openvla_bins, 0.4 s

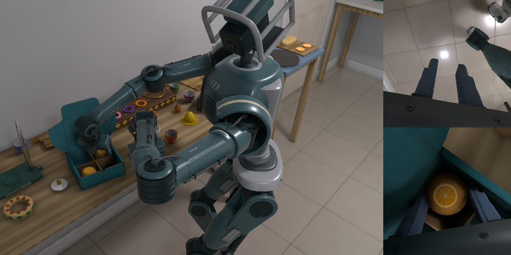R -360 101 1422, 4 52 85, 99 12 -12, 59. L -146 150 1183, -4 81 58, 92 -20 34, 28. Base. Camera 980, 4 -80 -59

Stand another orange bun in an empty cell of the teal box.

130 109 105 128 128 128 138 128 128 128 128 128 128 64 128 128 128
